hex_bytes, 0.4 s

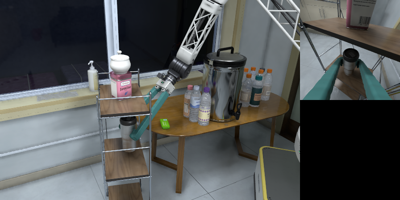R -98 638 1077, -62 65 -44, -57 1 82, 79. Camera 737, 0 40 91, 100 0 0

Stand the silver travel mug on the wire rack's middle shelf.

7AC8289997B4802839B56
